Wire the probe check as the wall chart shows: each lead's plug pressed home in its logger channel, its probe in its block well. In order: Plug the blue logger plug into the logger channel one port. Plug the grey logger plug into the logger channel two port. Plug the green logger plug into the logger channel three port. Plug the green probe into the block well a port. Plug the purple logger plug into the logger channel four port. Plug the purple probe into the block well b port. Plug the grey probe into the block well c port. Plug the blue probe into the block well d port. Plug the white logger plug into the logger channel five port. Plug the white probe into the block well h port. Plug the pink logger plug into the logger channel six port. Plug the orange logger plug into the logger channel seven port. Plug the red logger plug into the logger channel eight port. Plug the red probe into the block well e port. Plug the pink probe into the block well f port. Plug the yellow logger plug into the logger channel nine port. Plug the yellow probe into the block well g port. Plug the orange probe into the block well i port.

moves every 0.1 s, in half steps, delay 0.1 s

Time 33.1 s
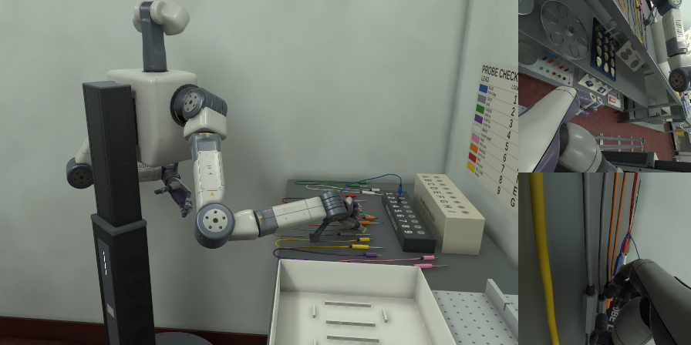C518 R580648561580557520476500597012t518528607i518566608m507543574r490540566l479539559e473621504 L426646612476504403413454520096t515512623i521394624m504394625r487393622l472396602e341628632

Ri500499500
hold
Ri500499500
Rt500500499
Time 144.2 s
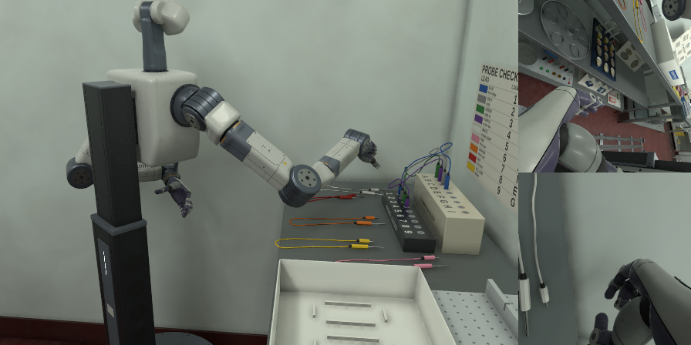C518 R608623641574562526473491596011t518529607i517565608m506543574r490540566l479539559e529608543 L426646612476504403413454520096t515512623i521394624m504394625r487393622l472396602e341628632

R504568522489480487500
R503546512494490491500
R500526504497496497500
hold
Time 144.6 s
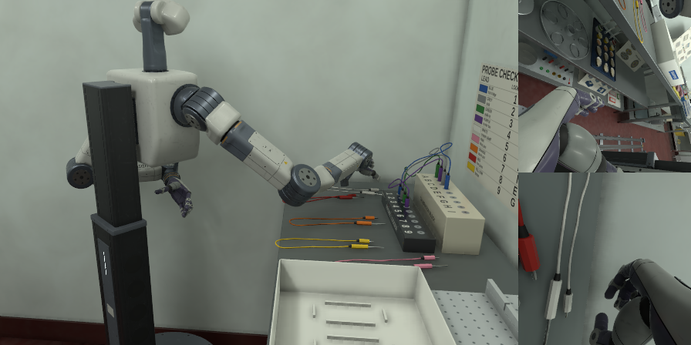C518 R609635645576557531462500592011t518529607i517565608m506543574r490540566l479539559e530609548 L426646612476504403413454520096t515512623i521394624m504394625r487393622l472396602e341628632

hold
R500500500
hold
R503504501t500498500i500502500
R507514502502500499500
R516528502
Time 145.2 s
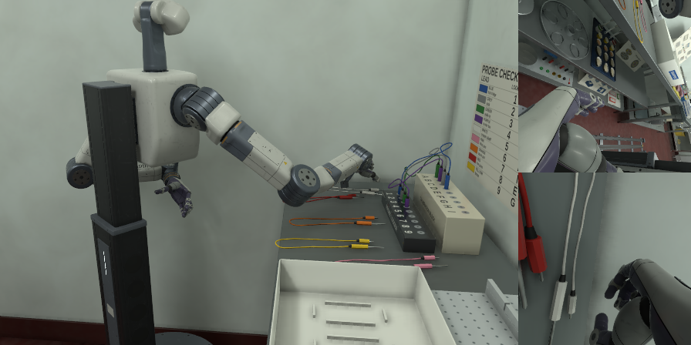C518 R609636645575558531461501592012t518528606i517566608m506543574r490540566l479539559e529609548 L426646612476504403413454520096t515512623i521394624m504394625r487393622l472396602e341628632

R521538505502502499500
R522540506
R512538504
R507532502
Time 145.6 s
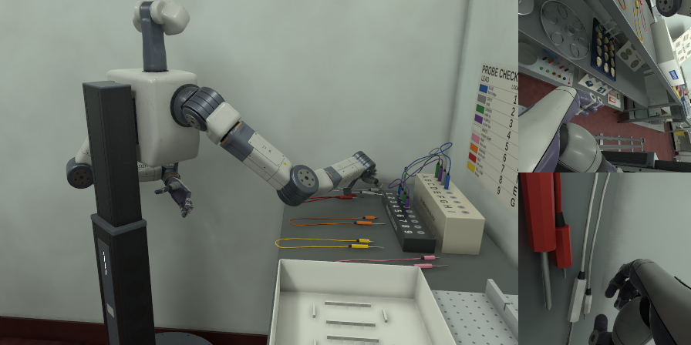C518 R613643646576557531462500592014t518527607i517567608m506543574r490540566l479539559e529611552 L426646612476504403413454520096t515512623i521394624m504394625r487393622l472396602e341628632

R502526499
R500522500
R498520501
R498516501
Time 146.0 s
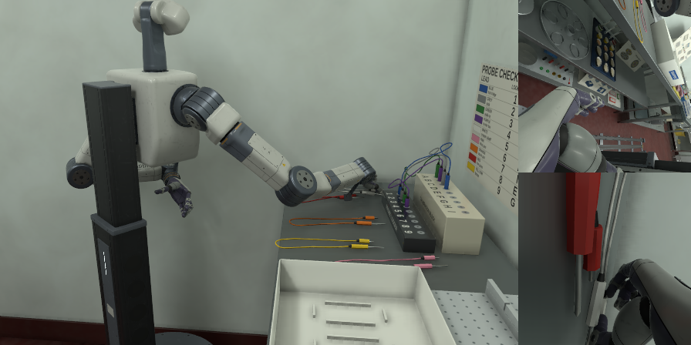C518 R613648646576557531462500592014t518527607i517567608m506543574r490540566l479539559e528612554 L426646612476504403413454520096t515512623i521394624m504394625r487393622l472396602e341628632

hold
hold
hold
R500504500t501505500i500495500
R500500500
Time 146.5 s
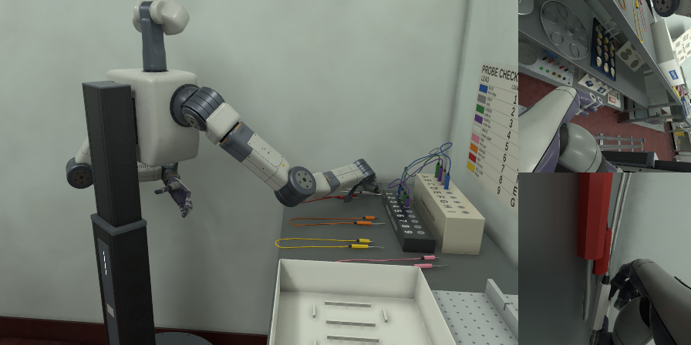C518 R613649646576557531462500593014t517527606i517567608m506543574r490540566l479539559e528613555 L426646612476504403413454520096t515512623i521394624m504394625r487393622l472396602e341628632

Ri501495500
Ri501495500
Ri501495500
Rt500502500i500495500
